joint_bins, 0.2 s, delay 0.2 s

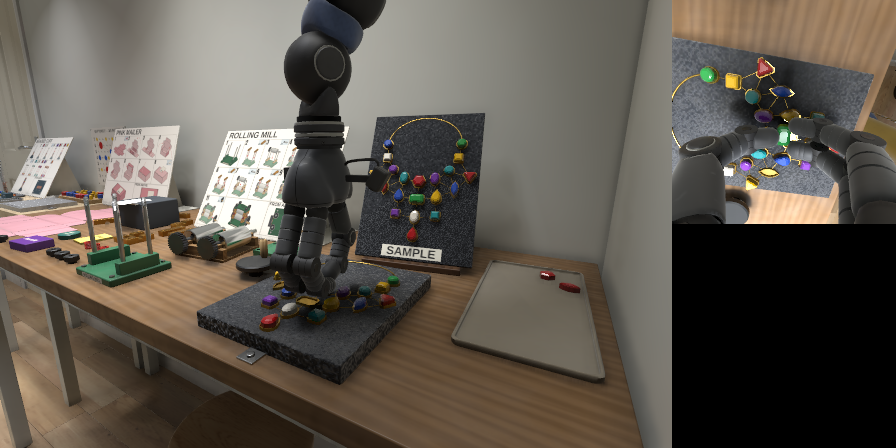R joints 2 98 -103 122 12 -23 -39, -9 -628 46, 0 0 -100, -54 84 0, 9, tips 0 -17 158, 15 15 160, -15 15 160. Torso joints 946. Base. Camera -388 -424 228, 84 -50 -23, -51 -86 -1

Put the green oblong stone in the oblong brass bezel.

128 127 129 129 127 126 130 0 128 128 128 128 128 128 128 128 128 128 128 128 128
